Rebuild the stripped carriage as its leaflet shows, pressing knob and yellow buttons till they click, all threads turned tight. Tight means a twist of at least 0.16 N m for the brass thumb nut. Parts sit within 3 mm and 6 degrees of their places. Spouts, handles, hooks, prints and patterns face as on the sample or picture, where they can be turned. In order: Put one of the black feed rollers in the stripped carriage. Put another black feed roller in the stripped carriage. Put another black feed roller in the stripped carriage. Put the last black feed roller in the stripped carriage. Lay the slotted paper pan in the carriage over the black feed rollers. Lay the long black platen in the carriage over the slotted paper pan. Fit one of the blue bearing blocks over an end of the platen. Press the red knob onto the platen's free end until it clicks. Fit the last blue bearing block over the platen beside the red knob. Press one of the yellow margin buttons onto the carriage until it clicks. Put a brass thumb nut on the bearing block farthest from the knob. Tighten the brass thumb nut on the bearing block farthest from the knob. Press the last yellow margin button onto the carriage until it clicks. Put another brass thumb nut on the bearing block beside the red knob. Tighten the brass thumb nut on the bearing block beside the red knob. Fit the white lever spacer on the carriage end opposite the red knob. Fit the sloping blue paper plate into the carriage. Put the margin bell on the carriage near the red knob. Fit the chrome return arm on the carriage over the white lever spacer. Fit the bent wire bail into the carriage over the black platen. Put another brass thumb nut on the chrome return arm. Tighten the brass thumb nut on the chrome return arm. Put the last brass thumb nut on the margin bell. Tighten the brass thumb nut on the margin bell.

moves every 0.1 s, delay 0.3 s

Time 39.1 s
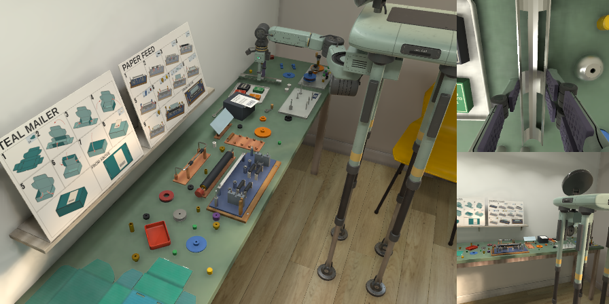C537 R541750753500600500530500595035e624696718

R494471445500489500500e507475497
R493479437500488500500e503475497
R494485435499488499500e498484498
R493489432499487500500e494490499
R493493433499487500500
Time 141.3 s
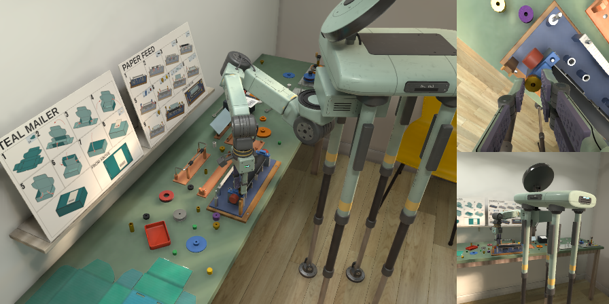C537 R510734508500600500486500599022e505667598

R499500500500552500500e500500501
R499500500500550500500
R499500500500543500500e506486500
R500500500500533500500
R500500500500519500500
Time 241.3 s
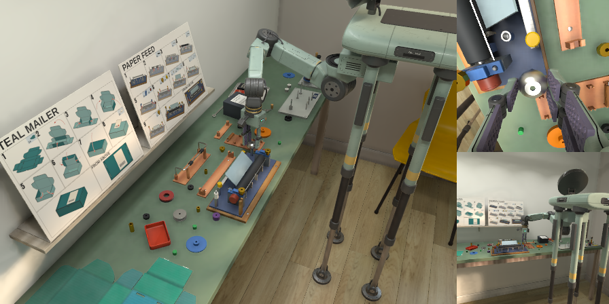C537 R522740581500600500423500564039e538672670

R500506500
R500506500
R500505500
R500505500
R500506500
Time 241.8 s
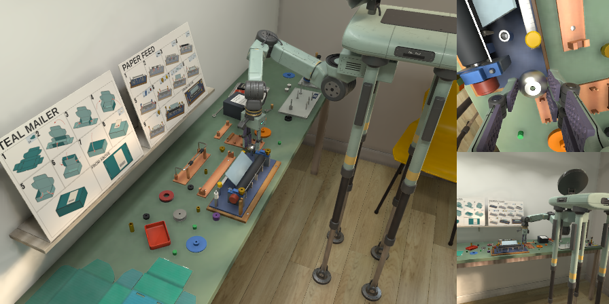C537 R522744581500600500423500564039e537674670

R500506500
R500505500500500500507
R500504500
hold
hold
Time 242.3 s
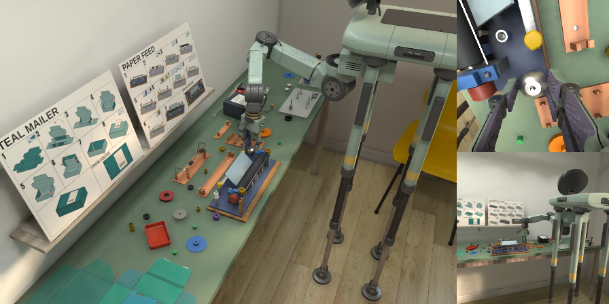C537 R522747581500600500423500564039e537675670

hold
hold
R500491500
R499482502500500500469
R498472513
R496464525500499500500
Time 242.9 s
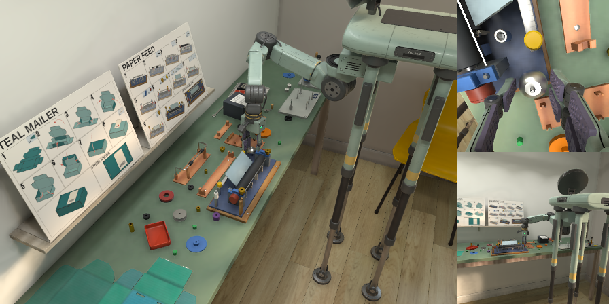C537 R522746581500600500423500564046e537675670

R495464539500497500500
R493469550500496499500
R492474556500496499500e537504538
R491476558500496500500
R489478559500496500500
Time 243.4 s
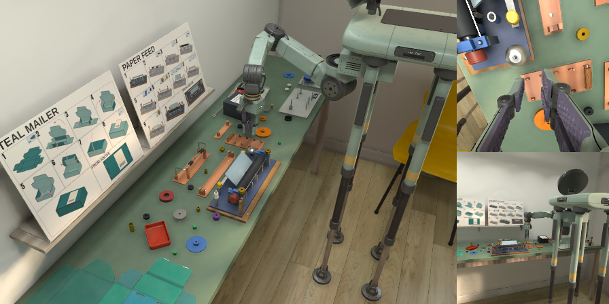C537 R520728597500600500421500561015e549669683

R487478558501496499500
R484478557501496499500
R481478557501496499500e526494512
R478479555501496499500e523486507
R475478555501496500500e516489504
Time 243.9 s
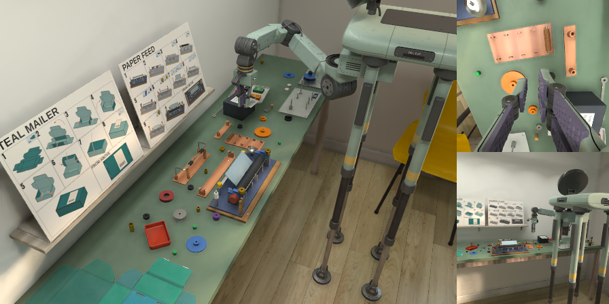C537 R513715628501600499417501555015e568672698

R472480554501496500500
R470486553500495500500
R471504549500496500500e496502499
R471522546501497500500e498501499
R477540535501497501500e497510502
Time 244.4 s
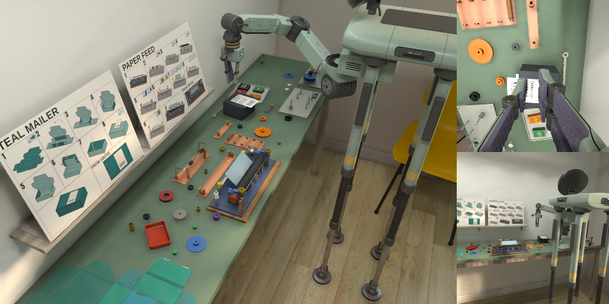C537 R500705657502600498413502549015e575669700

R483552524501498501500
R488560516
R492560509501499501500
R495553504
R497543502
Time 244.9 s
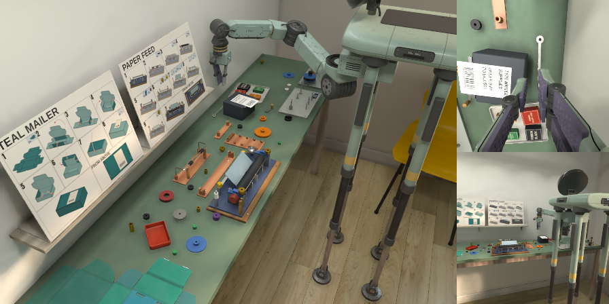C537 R489726675502600499411503545015e573677702

R499529500
R500518499500500500500
R500510500
hold
hold
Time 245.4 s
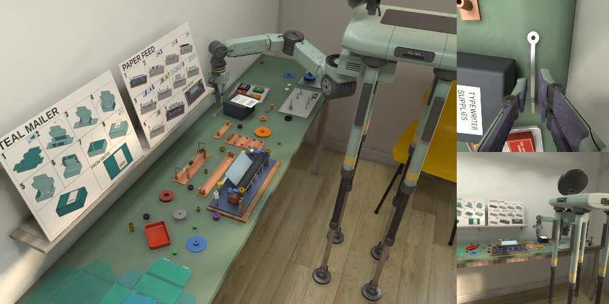C537 R487747676502600499410502544015e572687704

hold
hold
R500506500
R501513501
R501516501
R501516501
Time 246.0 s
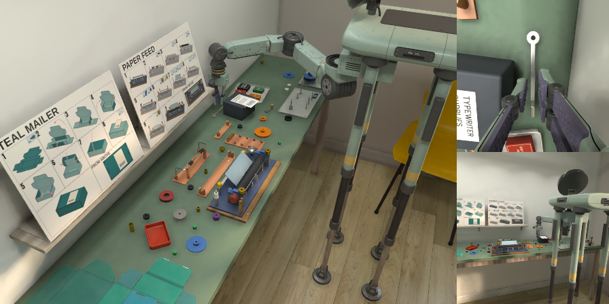C537 R487748676502600499410502544015e572688704

R500515500
R500512500
R500506500
R500502500
hold
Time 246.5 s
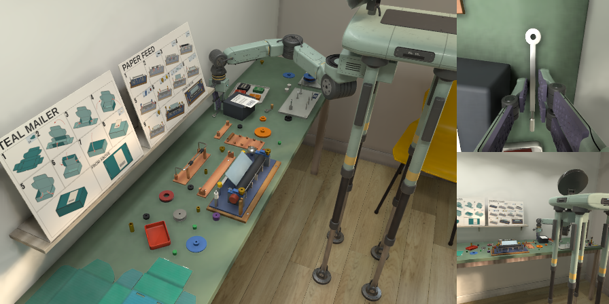C537 R487756677502600499410502544015e572692704

R500500500500500500485
hold
hold
hold
hold
hold
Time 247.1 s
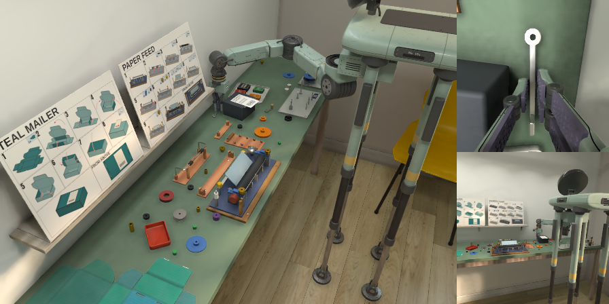C537 R488757677502600499410502544007e572692704

hold
hold
hold
hold
R500491500
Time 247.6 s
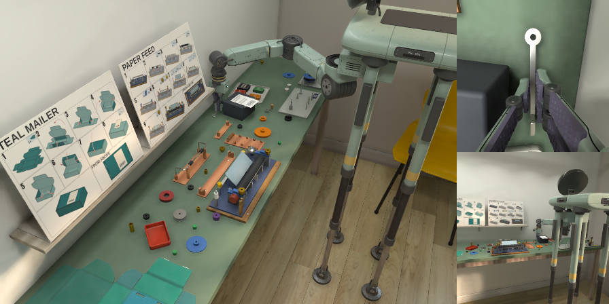C537 R488757677502600499410502544007e573692704

R500481500
R500470500
R500465500
R501463500
R503463497500501500500
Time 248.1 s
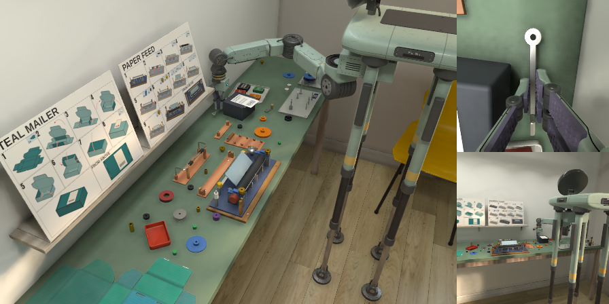C537 R488752677502600499410502544007e573688704

R513467484500504500500
R524472468500507500500
R532481455500511500500
R534490447500514500500
R529497441500516499500
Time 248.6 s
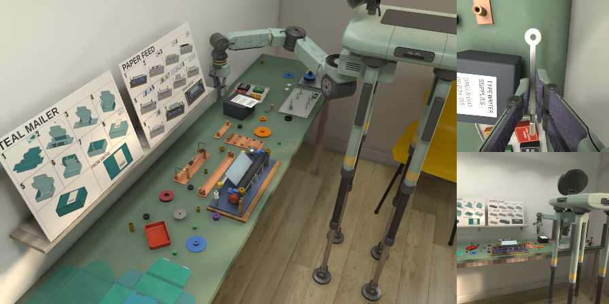C537 R491733672501600499412502548007e576678704

R523498435500517499500
R515499435499517500500e475489485
R510499432499517500500
R505499432499517500500
R503499433500517500500e456500471
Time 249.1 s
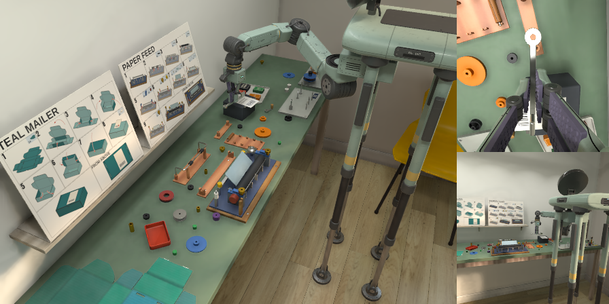C537 R506728642501600500428500570007e573670700

R501499432500517500500e453504466
R499499432499517500500e455499459
R497498433499517500500e456505456
R497498433499517500500e459504451
R496498432500518501500e465495446
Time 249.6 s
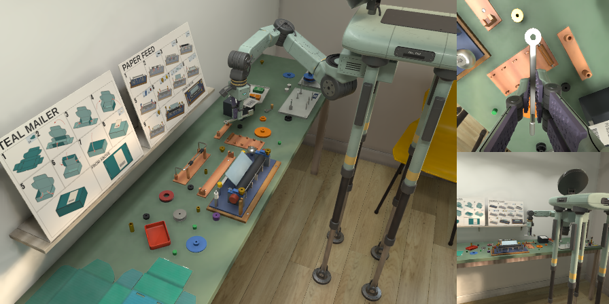C537 R509728605501600501454500589007e549667682

R495498433500517501500
R495498434499517501500e474500443
R494498433499517501500e475510441
R494499434500517501500e481508439
R495498434500517500500
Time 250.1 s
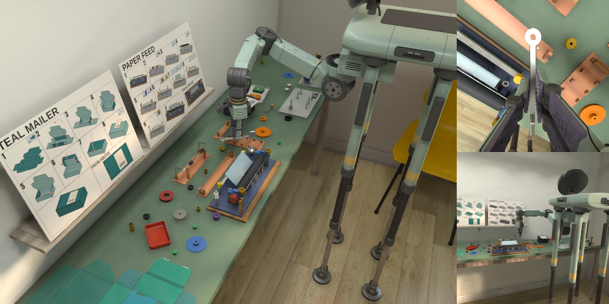C537 R507727568501600501485500599007e531667651

R495498435499517501500
R494498433499517501500
R494499434499517501500
R494500437499516501500
R495504446499514502500
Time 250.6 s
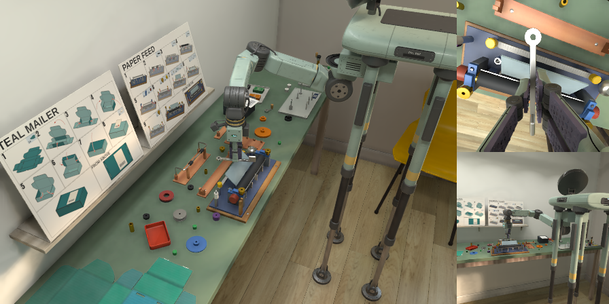C537 R504726532501600501517499599007e525669616

R496509456499511501500
R496513474500507501500
R497514489
R497508498499501501500
hold
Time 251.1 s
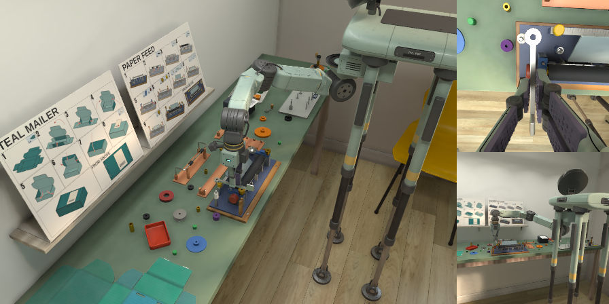C537 R503728503501600500541499591007e531674587

R499500501
hold
hold
R499500501
R499501501
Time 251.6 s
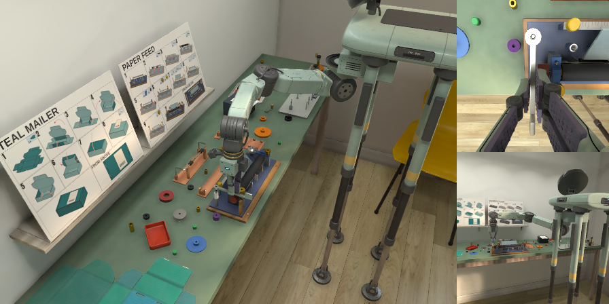C537 R502731502500600500543500590007e530675587

R499503500500499500500
R500505500
R500506500
R500506500
R500506500
R500506500
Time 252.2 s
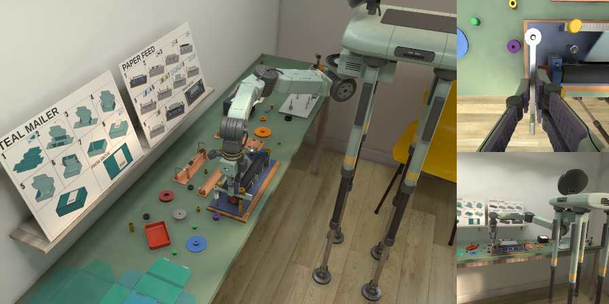C537 R502733502500600500542500591007e530676588

R500505500
R500505500500500500510
R500504500500500500506
hold
hold
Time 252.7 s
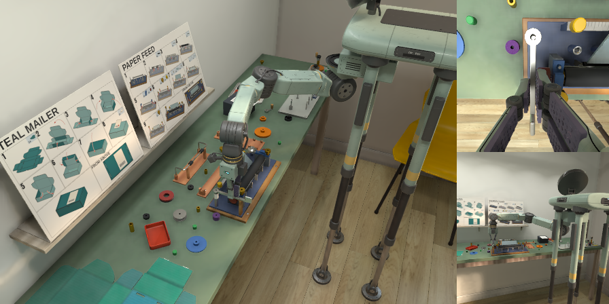C537 R502736502500600500542500591007e530677588

hold
hold
R499491502500499500500
R496483506500495500511
R486482518501485501500
R476487531502474502500
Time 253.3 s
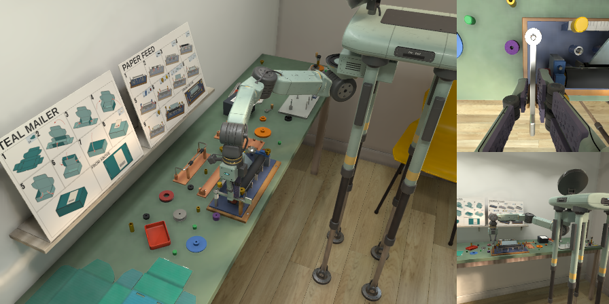C537 R502737502500600500542500591013e530677588

R472494538502467502500
R470499540502465502500
R469501542503464502500
R469501542504464502500
R470500541504464502500
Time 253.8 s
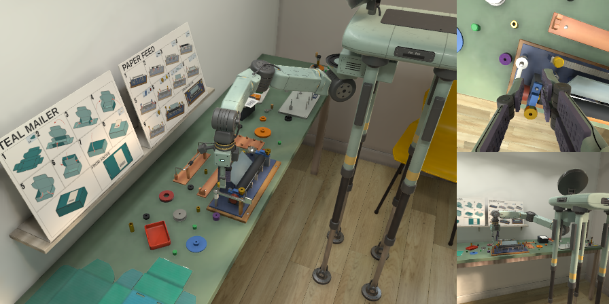C537 R491730516497600502501498600024e526674600

R469500541504464501500
R469501541504464501500
R470502541505465501500
R473506537505468502500
R477511530504473501500
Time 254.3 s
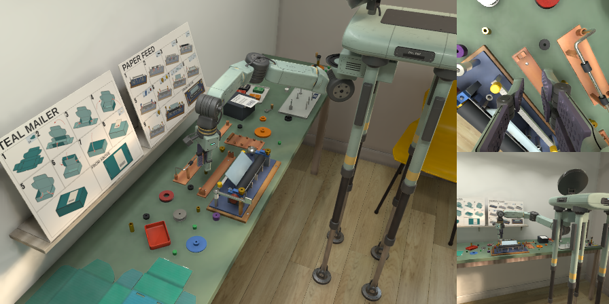C537 R474730538492600504439492579024e523675616

R485515519503483500500
R494515508501493500500
R499509502501498501500
hold
hold
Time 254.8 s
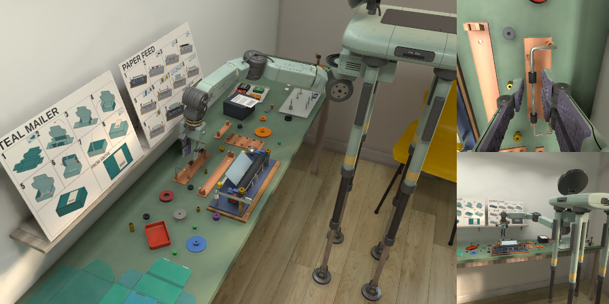C537 R463735554488599506410487543024e522678624

hold
R500507500
R501513501
R501515501
R500512500
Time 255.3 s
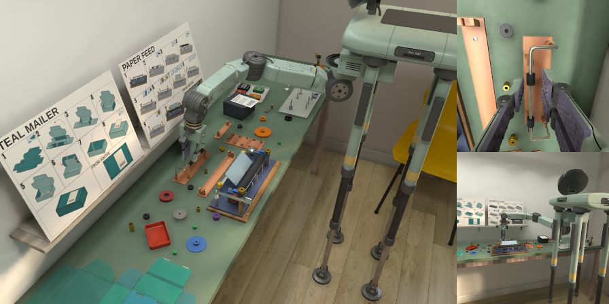C537 R463737554487599506410486542024e522678624

R500507500
hold
R500500500
R500500500500500500484
hold
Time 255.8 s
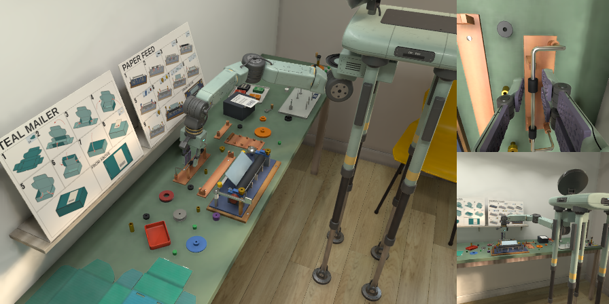C537 R463743554487599506410486542024e522681625

hold
hold
hold
hold
R500500500500500500494
hold
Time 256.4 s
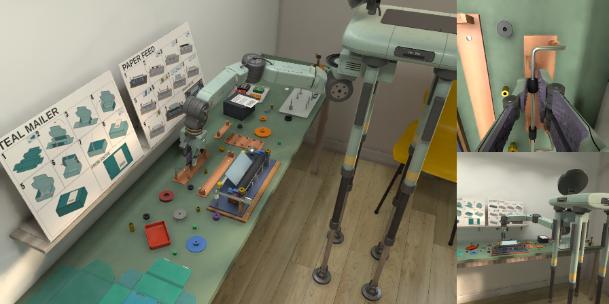C537 R463743554487599506410486542013e522681625

hold
hold
R500491500
R501480499
R508465496
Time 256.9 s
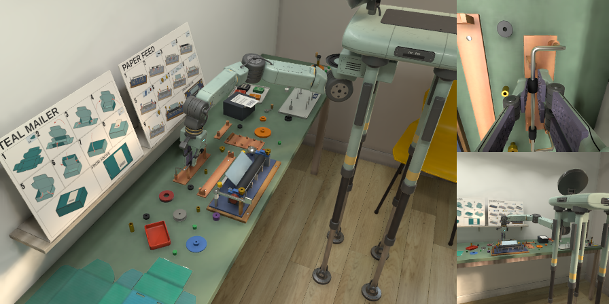C537 R463743554487599506410486542012e522681625

R517456492
R531455485
R543460478
R551468474
R555475473500500499500
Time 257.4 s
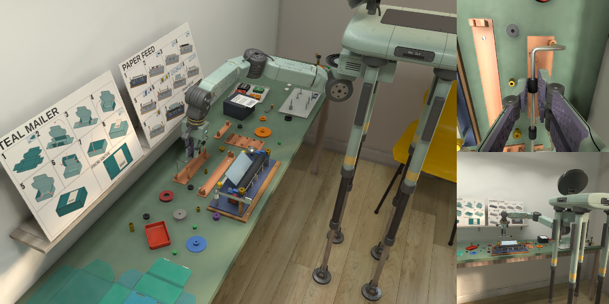C537 R468727552487599506410486542012e524671625

R557483471
R559490471
R553508474
R546525476
R532537483
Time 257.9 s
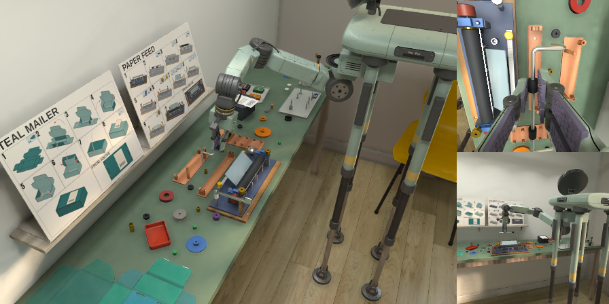C537 R497713537487599506410485542012e528662620

R516539492
R507532498
R502521500
R499509500
hold
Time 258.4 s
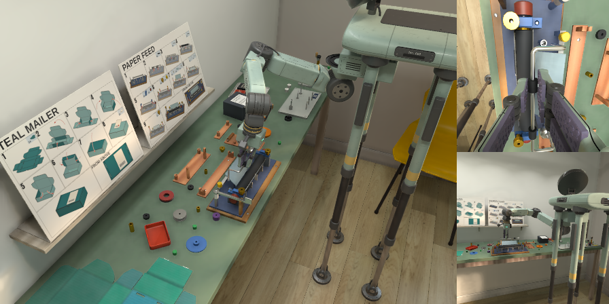C537 R515728529488599506410486542012e526667615

R500500500
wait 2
R500500500
R500501500
R500503500
R500505500
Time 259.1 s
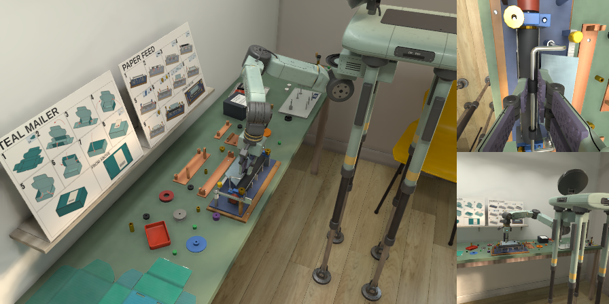C537 R515732529488599506410486542012e525668615

R500506500
R500506500
R500505500
R501505500
R501505500
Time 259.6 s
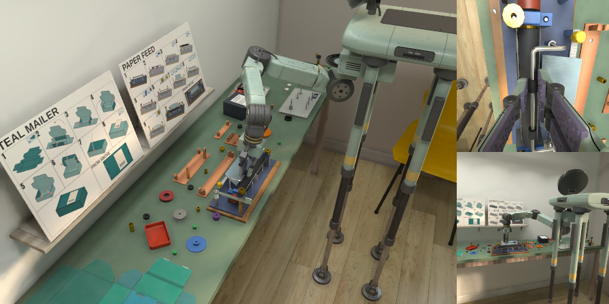C537 R515735529488599506410486542012e525669615

R500506500
R500505500
hold
hold
R500500500500500500510
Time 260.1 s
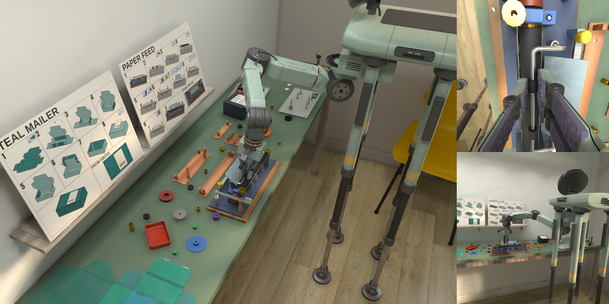C537 R515738529488599506410486542012e525671615

R500500500500500500506
hold
hold
hold
hold
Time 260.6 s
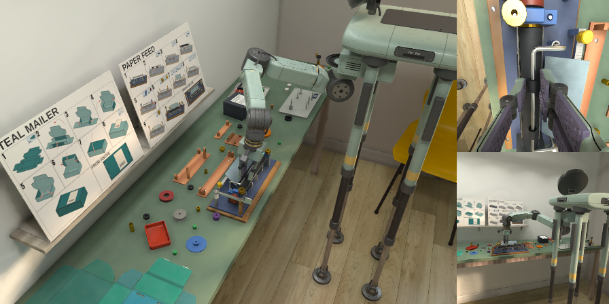C537 R515738529487599506410486542018e525671615

R500492500
R499483503500499500513
R495475516500493499500
R489475532501485497500
R483483548501478496500e501502548
R480495556501474495500
R478504561501472495500
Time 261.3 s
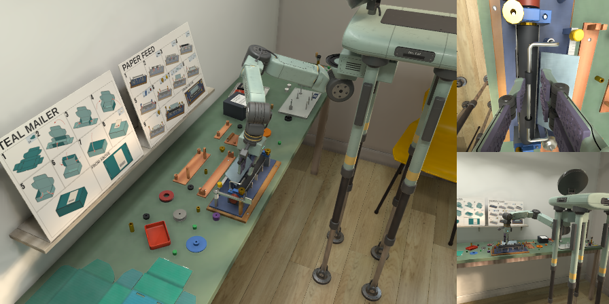C537 R513730533488599505407487535027e525667623

R478508561501472496500
R478512561501472496500
R479515559501472496500
R480520557500473496500
R481525554500475497500
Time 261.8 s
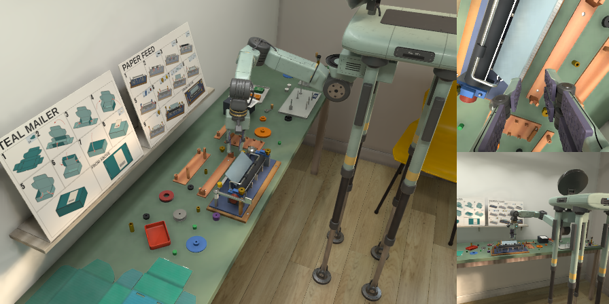C537 R502729564494600502401494486031e529674653

R485530542500480498500
R490530527500486499500
R495526514500493499500
R498517504
R500509500
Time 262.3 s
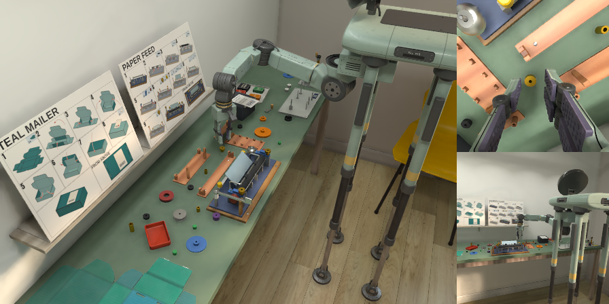C537 R492742591500600500416499446031e536686672

hold
hold
R500500500
R500501500
R500506500
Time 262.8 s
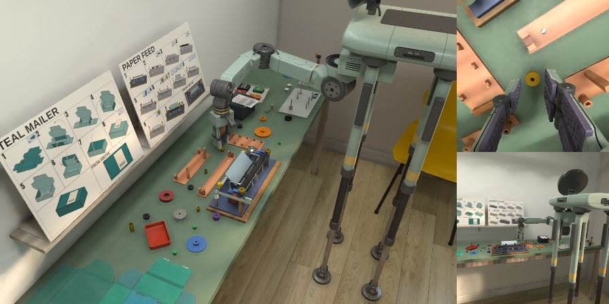C537 R492748593500600500418500443031e536688672

R500511500
R501512500
R501511500
R500506500
R500502500
hold
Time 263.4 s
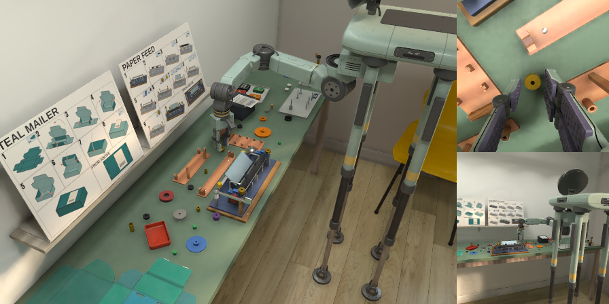C537 R492753594500600500418500443031e536691673

R500500500500499500485
hold
hold
hold
hold
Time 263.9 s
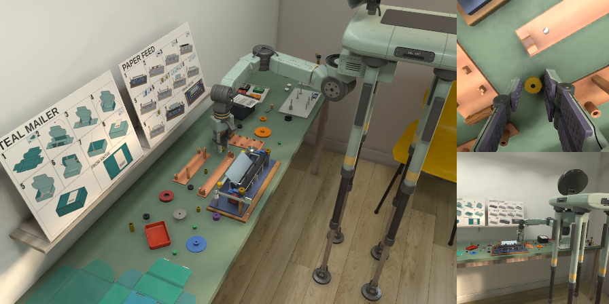C537 R492754594500600500418500442024e536691673

hold
R500500500500500500492
hold
hold
hold
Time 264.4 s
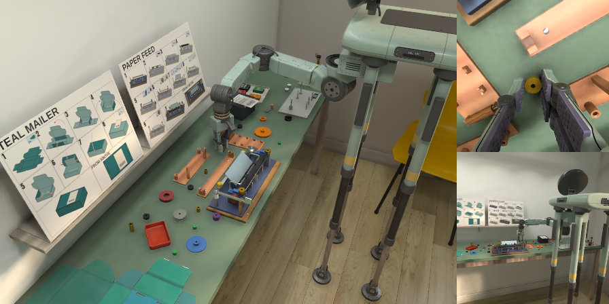C537 R492754594500600500418500442022e536691673

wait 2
R500492499
R500482496500498500500
R499472485500491500500
R498467472501483500500
R498467460501476500500
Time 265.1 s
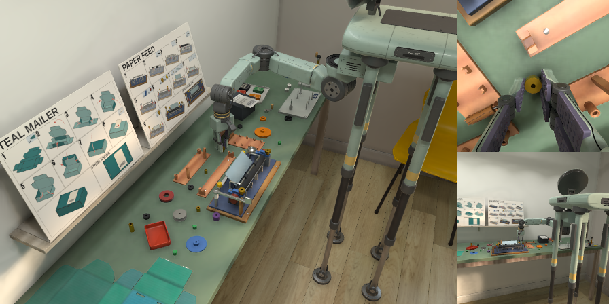C537 R492752593500600500418500442022e536689672

R498470451500471500500
R497475446500468500500
R497479444500467500500
R498481444499467501500
R498482445499467501500
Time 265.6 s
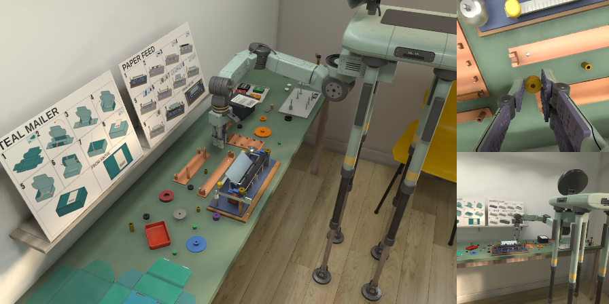C537 R491735574500600500448501415022e527682653

R497484446500467501500
R497485446500468500500
R497486445499467500500
R497488445499467501500
R497492446500467501500
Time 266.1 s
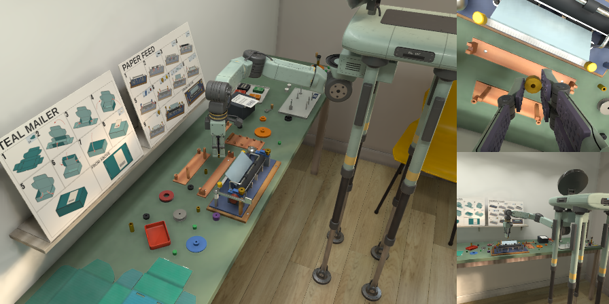C537 R490725544501600501507501400022e522679623

R497497448500469501500
R498508457499474501500
R498517468499480501500
R498520482499489501500
R498516494
